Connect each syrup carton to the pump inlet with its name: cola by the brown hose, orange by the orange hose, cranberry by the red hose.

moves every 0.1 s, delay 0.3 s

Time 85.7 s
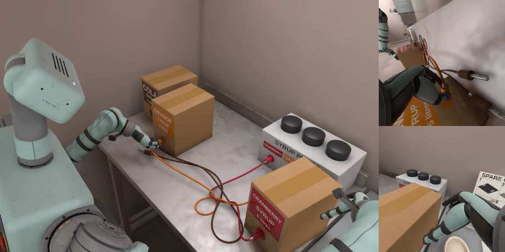C537 R589658372463581545577501563053t513495605i513585605m506537562e529655309 L469697481558558558436488576005t513473604i515448606m505462553e374703447

Lt503478491i503522490
L500498502t504469485i506530484
L501498503t505467483i507531482
L502498504t504466482i506532481e507501500
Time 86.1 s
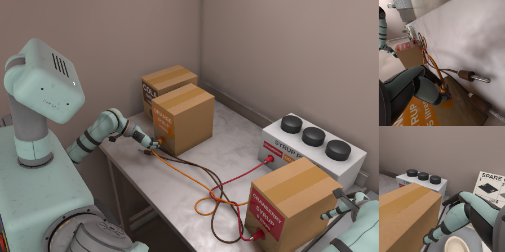C537 R589658372462581545577501563053t513495605i513585605m506537562e529655309 L469697481557558558435488575005t513473605i513449605m505462553e375704447

L504499505i506533481
L506499507
L507499507
L507498508
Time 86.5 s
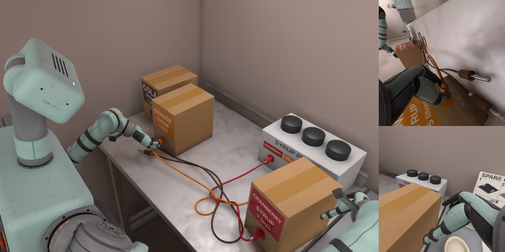C537 R589658372463581545577500563053t513495605i513585605m506537562e529655309 L469697482557558558435488575004t515472604i514449605m505462553e376704447

L509498509
L510499510
L510499510
L509499509
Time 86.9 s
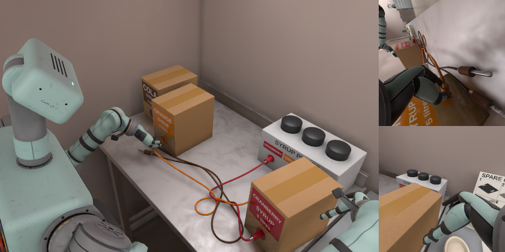C537 R589658372463581545577500563053t513495605i513585605m506537562e529655309 L471697483557558558435488575004t516472604i514449605m505462553e378704448

hold
L503499504
L499499501
L497499499
